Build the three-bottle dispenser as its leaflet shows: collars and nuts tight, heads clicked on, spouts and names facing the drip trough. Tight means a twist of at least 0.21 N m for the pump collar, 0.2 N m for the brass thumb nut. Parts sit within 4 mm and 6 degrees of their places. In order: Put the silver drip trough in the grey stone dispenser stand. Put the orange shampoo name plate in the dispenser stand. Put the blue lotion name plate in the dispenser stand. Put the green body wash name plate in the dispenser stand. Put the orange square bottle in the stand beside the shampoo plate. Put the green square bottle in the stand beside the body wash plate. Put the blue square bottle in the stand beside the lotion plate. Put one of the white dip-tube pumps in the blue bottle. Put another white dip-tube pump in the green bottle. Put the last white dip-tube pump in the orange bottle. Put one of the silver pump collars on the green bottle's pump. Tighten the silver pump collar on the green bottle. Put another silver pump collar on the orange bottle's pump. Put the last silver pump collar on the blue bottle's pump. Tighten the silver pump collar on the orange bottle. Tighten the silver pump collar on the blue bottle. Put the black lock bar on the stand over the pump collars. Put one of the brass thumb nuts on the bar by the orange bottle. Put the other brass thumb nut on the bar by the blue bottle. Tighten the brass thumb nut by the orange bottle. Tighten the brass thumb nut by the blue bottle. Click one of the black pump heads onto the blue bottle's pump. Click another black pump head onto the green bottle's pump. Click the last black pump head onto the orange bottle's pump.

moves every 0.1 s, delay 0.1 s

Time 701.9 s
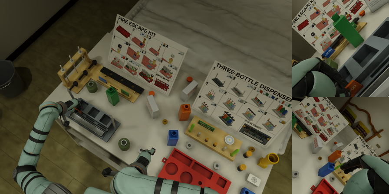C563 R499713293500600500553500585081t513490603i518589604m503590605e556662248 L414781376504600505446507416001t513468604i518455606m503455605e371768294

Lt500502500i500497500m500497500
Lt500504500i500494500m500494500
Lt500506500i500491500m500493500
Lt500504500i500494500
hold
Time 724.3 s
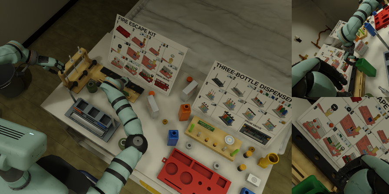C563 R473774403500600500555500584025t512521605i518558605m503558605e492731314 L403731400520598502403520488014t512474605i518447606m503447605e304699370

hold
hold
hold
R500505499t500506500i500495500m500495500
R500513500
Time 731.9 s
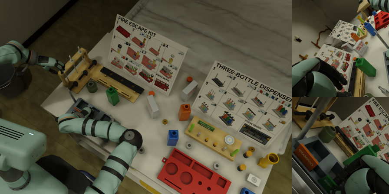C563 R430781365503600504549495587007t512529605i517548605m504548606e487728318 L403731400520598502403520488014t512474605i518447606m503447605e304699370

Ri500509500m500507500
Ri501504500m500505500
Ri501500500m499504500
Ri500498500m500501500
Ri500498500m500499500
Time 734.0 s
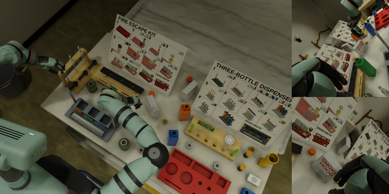C563 R490754367501600500593499536016t512525605i518554605m504554605e510706297 L403731400520598502403520488014t512474605i518447606m503447605e304699370

R561492500500515500500
R561493500500514500500
R562494500501510500500
R561497500501505499500
R559501500
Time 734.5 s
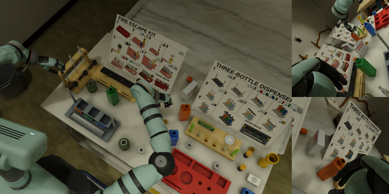C563 R528750368499600499599501510016t512525605i518554605m504554605e515709290 L403731400520598502403520488014t512474605i518447606m503447605e304699370

R554505501
R541511500
R526514500
R511509499
hold
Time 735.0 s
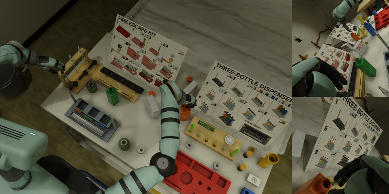C563 R550755368499600499600501510016t512525605i518554605m504554605e515714291 L403731400520598502403520488014t512474605i518447606m503447605e304699370

R499499499
hold
hold
hold
hold
hold
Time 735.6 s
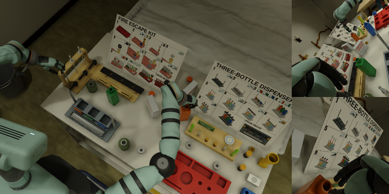C563 R551756369501600500600500510016t512525605i518554605m504554605e515715291 L403731400520598502403520488014t512474605i518447606m503447605e304699370

R499498499
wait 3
R499499498t500498500i500502501m500501500
Rt500490501i501512502m500507501
Rt500478501i501521502m500519502
Rt500469499i502529499m501527501
Rt500472497i501522497m502527499
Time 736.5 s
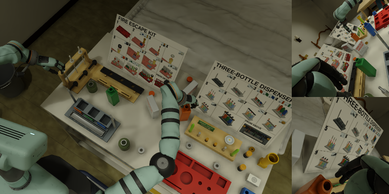C563 R550756369501600500599500510053t512507606i519574608m504570608e515715291 L403731400520598502403520488014t512474605i518447606m503447605e304699370

Ri501515497m502520498
hold
hold
R500500499t500502501i500501500m500501500
R500506501t500509501i500496500m500495499
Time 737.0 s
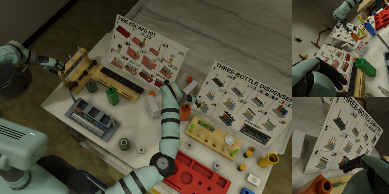C563 R550756369501600500599500510081t512489603i520587605m506590606e515715291 L403731400520598502403520488014t512474605i518447606m503447605e304699370

R500514503500499501500
R501518503t501505501i500496500m500496500
R501519501501499500500i500496500m500494500
R500519499t500501500i500495500m500494500
R499517498i500495500m500495500
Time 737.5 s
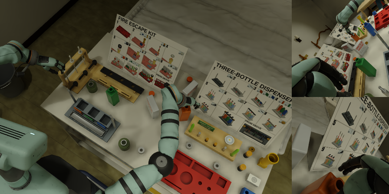C563 R551766370500600500599500511070t513498606i520580605m506581605e514720293 L403731400520598502403520488014t512474605i518447606m503447605e304699370

R499513498t500501499i500495500m500495500
R499508499t500503499i500495500m500495500
Rt500505500i500495500m500495500
R500500498t500505500i500495500m500495500
R500499498t500506500i500495500m500495500
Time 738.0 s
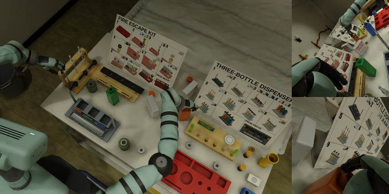C563 R551771370500600500599500511060t513502604i519573605m505575605e514722293 L403731400520598502403520488014t512474605i518447606m503447605e304699370

Rt500505500i501495500m500495500
Rt500505500i501495500m500495500
Rt500505500i500495500m500495500
Rt500505500i500495500m500495500
Rt500505500i500495500m500495500
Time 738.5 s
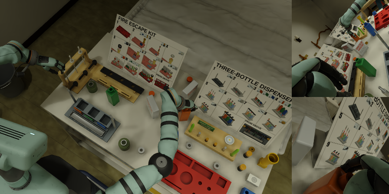C563 R551771370500600500599500511044t513509604i520565605m505567605e514723293 L403731400520598502403520488014t512474605i518447606m503447605e304699370

Rt499500500i500499500m500495500
Rt500499500m500495500
Rt501513499i499494499m500495499
Rt502528495i499487498m500490497
Rt503538489i498483496m499486495
Rm499485494
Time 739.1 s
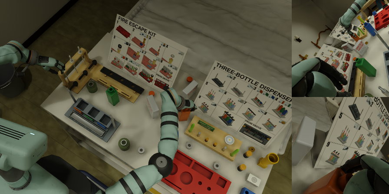C563 R551771370500600500599500511040t513511605i520563605m506563605e514723293 L403731400520598502403520488014t512474605i518447606m503447605e304699370

R499496499t503536489i498480495m499482494
R499486499
R497473499500499500500
R488460499500495500500
R478452500500492500500
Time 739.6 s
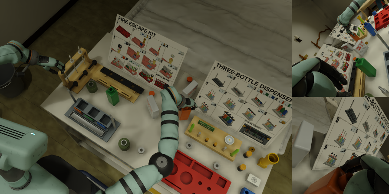C563 R550766371500600500599500512039t512512605i520563605m505563605e514720293 L403731400520598502403520488014t512474605i518447606m503447605e304699370

R467452502500490500500e500476498
R457456503499489500500e497476500
R449462504499489500500
R445467504500490501500t504537488
R442473504500490501500
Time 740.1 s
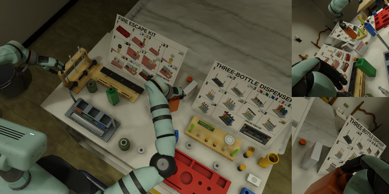C563 R528740373501600500595499532039t512512605i520563605m505563605e514706291 L403731400520598502403520488014t512474605i518447606m503447605e304699370

R441477505499491501500
R439481505499491501500
R438484505500491501500
R437487505500491501500
R437491504499491501500
